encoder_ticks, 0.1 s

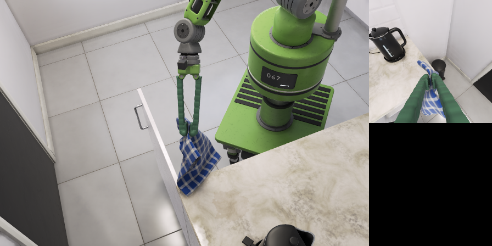R joints 33 25 118 75 32 63, 664 -193 1125, 62 21 -76, 32 -95 0, 6. Torso joints 103. Camera 1266 141 2095, -52 -30 -80, -41 91 -8
2427,2329,3392,2902,2414,2768,6,103

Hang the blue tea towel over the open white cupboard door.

2479,2282,3448,2888,2423,2758,7,103
